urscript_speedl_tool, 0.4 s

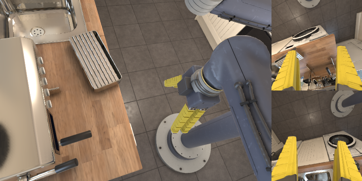R 414 499 819, 0 100 0, -6 0 -100, 110. L 200 469 170, -12 99 -4, 5 -3 -100, 110. Camera 1643, 17 90 41, 98 -18 0

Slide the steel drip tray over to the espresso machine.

speedl(in_tool([0.000, 0.000, 0.000, 0.00, 0.00, 0.00]), a=5) # right
rq_move(0) # right
speedl(in_tool([-0.097, -0.204, 0.092, -0.09, -0.28, -0.22]), a=5) # left
rq_move(0) # left
